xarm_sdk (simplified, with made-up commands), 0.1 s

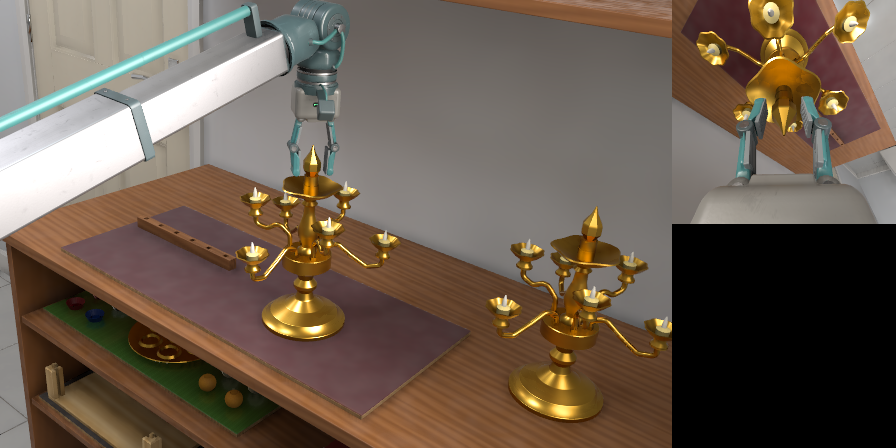R 945 -32 303, 0 0 -100, -79 61 -1, 42. Base. Camera 54 -784 721, 72 56 -41, 64 -77 7
arm.set_servo_cartesian([945.1, -32.2, 302.6, -179.7, -0.1, -127.4])
arm.set_gripper_position(368)
base.move(0.0, 0.0, 0.0)

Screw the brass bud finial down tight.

arm.set_servo_cartesian([945.6, -32.2, 302.6, -179.7, -0.1, -94.9])
